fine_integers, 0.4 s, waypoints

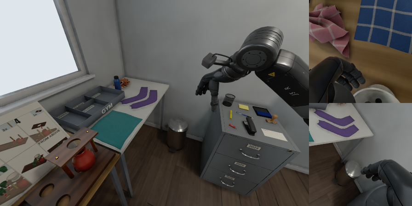R 472 -266 1115, 0 0 -100, 100 0 0, 96, tips 15 -12 123, 21 106 124, 4 106 125, -13 107 122, -28 104 102. L 76 844 842, -17 54 -82, -26 78 57, 34, tips 15 -22 124, 21 -71 125, 4 -71 125, -12 -72 121, -28 -74 109. Base. Camera 125 -11 1350, 82 -13 -55, -14 -99 1
47196,-26561,111544,-22189,-22203,20,9600,1495,-1203,12307,2111,10564,12424,395,10632,12533,-1254,10668,12163,-2814,10436,10223,7563,84450,84159,4650,-28782,-9014,3397,1522,-2212,12399,2142,-7111,12504,447,-7108,12525,-1231,-7167,12148,-2764,-7397,10907,0,0,0

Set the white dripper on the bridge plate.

47176,-26555,111548,-22192,-22202,27,9600,1492,-1200,12307,2112,10562,12425,393,10631,12533,-1256,10666,12164,-2815,10434,10224,7539,84443,84167,4651,-28775,-9017,2489,1522,-2612,12399,2142,-6711,12504,447,-6499,12531,-1232,-6556,12152,-2770,-6780,10910,-1,3,-1
